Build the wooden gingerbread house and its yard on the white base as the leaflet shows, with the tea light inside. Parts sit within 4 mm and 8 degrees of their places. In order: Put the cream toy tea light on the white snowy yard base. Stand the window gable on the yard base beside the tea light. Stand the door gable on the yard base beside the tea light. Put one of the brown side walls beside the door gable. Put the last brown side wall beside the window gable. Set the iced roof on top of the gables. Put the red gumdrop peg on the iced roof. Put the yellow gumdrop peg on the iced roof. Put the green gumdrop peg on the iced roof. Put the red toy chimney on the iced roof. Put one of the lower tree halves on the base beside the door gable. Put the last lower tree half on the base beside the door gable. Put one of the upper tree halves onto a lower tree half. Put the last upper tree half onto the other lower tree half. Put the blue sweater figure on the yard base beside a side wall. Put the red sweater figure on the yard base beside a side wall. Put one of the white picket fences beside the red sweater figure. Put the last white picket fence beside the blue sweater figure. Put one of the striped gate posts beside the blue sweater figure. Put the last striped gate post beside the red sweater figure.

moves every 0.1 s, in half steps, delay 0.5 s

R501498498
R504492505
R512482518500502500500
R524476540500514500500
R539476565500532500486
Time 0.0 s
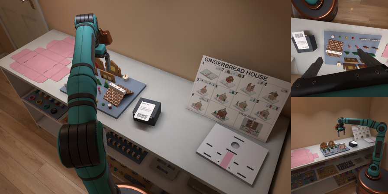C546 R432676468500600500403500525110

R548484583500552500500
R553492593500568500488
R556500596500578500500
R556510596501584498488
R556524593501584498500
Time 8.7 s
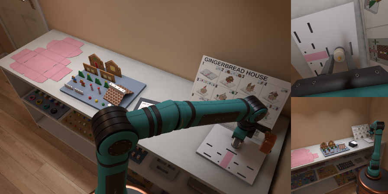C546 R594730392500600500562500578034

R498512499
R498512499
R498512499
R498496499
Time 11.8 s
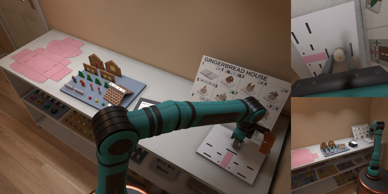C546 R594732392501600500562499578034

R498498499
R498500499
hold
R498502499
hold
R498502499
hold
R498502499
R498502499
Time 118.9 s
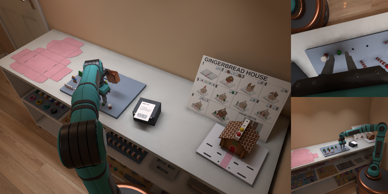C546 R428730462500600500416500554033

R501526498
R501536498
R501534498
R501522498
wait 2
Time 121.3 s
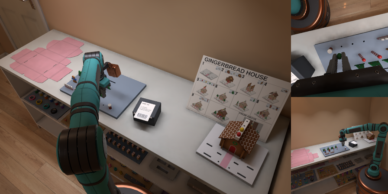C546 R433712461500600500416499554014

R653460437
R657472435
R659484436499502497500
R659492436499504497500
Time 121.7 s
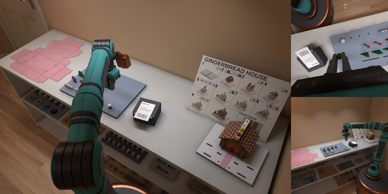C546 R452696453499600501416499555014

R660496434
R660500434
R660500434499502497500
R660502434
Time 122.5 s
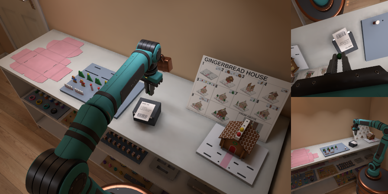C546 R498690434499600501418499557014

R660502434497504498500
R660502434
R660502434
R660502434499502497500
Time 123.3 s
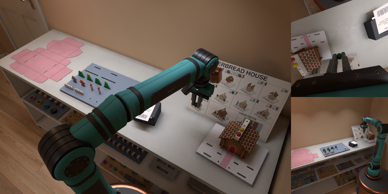C546 R549690414499600501420499560014

R620514451
R593518462
R560524475
R532528485
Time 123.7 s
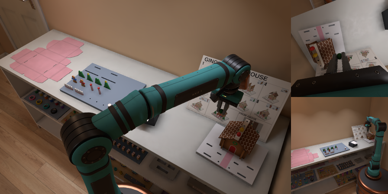C546 R574690404499600501421499561014

R512522493
hold
R499502497501502498500
hold
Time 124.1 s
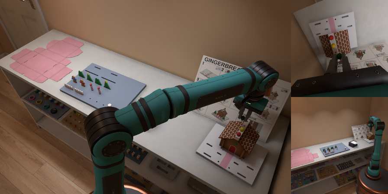C546 R595693396499600500422499562014

hold
hold
hold
hold
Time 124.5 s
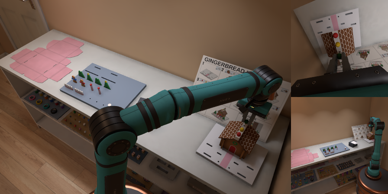C546 R596696395500600500421500562014

R496498499
hold
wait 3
R496500499
R496504499
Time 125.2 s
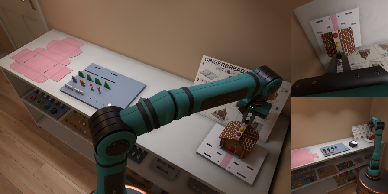C546 R596697395500600500422500563014

R497508501
R498510499
R498512499
R497512498
R497512498
R497512498
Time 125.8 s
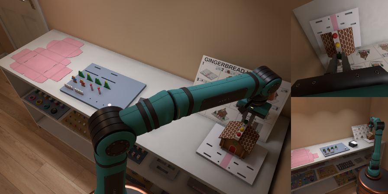C546 R596697395500600500422500563014

R498512499
R498512499
R498512499
R498510499
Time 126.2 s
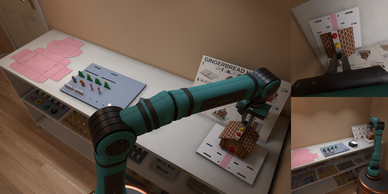C546 R596699395500600500422500563014

R497506498
R498498499
hold
hold
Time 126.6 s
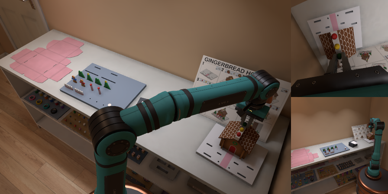C546 R596702395500600500422500563014

hold
hold
hold
R497498498500500500516
hold
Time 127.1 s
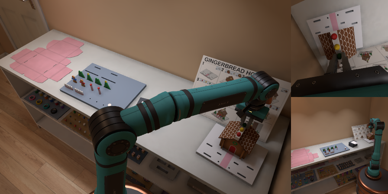C546 R596703395500600500422500563014

R497496498
R497480498
R496462499
R482448505
R463446511
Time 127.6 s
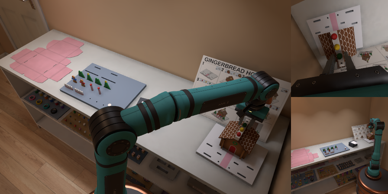C546 R596703395500600500422500563030

R428454524500498500500
R395462538
R366470549
R347476556500498500503
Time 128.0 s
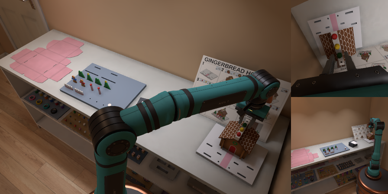C546 R596699396500600500422500563030

R340484559500496500500
R334488560502496501503
R334492560502496501500
R334494560
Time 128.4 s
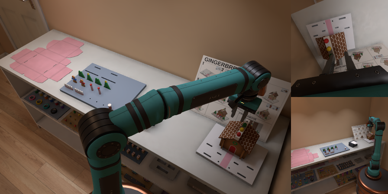C546 R582692401500600500421500562030

R334496560502496501500
R333498561
R333498561502496501500
R332498560501496503503
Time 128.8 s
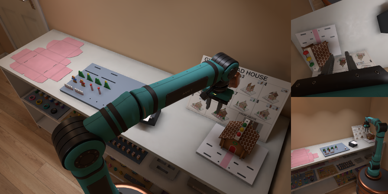C546 R556690411501600500420501560035

R333498561
R333498561
R333498561502498501500
R333500561502496501500
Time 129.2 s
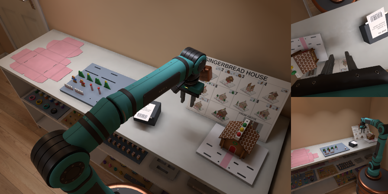C546 R533690419501600500419501559035

R334504560
R336510561501496503500
R336518561
R336528561501496503500
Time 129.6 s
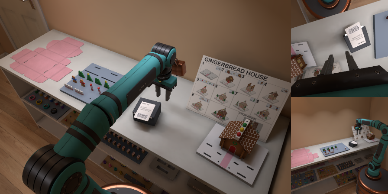C546 R504690431501600500418501558038

R340544559
R346558558
R359580552502498501500
R375602546
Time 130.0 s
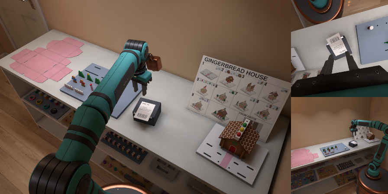C546 R478691441501600500417501556038

R403618536501498503500
R431626524
R459614514
R479594505
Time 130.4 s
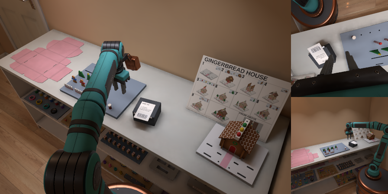C546 R453700450501600499416501555038

R491562503
R497532501
hold
hold
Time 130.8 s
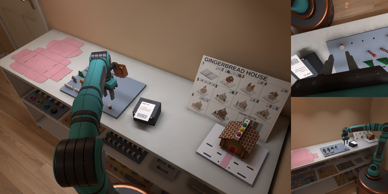C546 R440719455501600499416501554038

hold
hold
hold
R501498498
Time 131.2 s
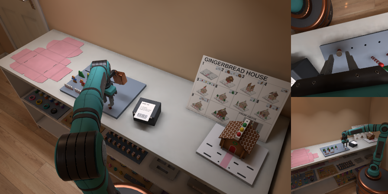C546 R439727456500600499416500554038

hold
hold
R501512498
R501524498
R501534498
R501532498
R501522498
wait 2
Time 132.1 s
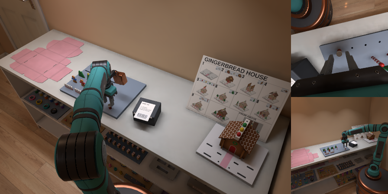C546 R439728456500600500416500554038

R499498497501500498462
hold
hold
hold
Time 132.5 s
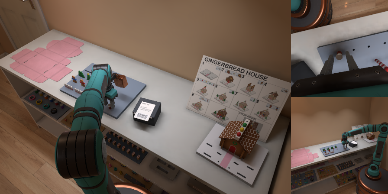C546 R439733456500600500416500554038

hold
hold
R501480498
R501460498
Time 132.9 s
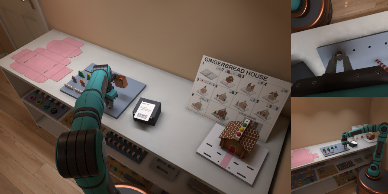C546 R439733456500600500416500554018

R504430498
R508404496
R523378491
R540360484
R567358475
R592366468500502500500
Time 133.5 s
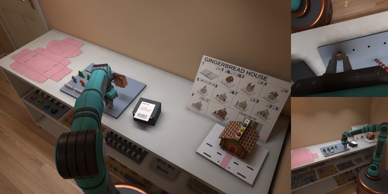C546 R439730456501600500416501554018

R614386459
R632406454500504500500
R646428448
R654446447498504499500
